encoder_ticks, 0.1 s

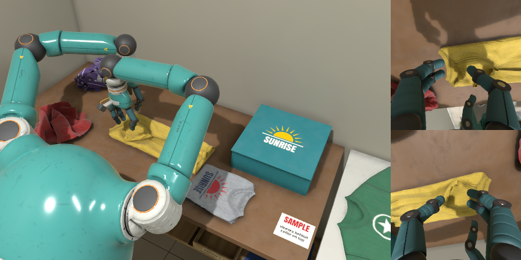R joints 143 29 -80 96 108 -88 19, 409 104 91, 6 -1 -100, 22 98 1, 42, tips 0 -30 145, 12 29 146, -12 29 146. L joints 138 68 -92 100 -66 88 -42, 511 158 82, -7 0 -100, -19 -98 2, 42, tips 0 30 146, 12 -29 146, -12 -29 147. Torso joints 305. Base. Camera -275 -545 897, 64 35 -68, 48 -88 0
3673,2383,1135,3135,3272,1049,2269,42,0,-30,145,12,29,146,-12,29,146,3620,2818,1003,3185,1292,3054,1574,42,0,30,146,12,-29,146,-12,-29,147,305,0,0,2048

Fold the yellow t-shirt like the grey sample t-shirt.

3668,2344,1139,3096,3260,1048,2218,42,0,-30,145,12,29,146,-12,29,146,3613,2817,997,3183,1282,3042,1604,42,0,30,146,12,-29,146,-12,-29,146,305,0,0,2048
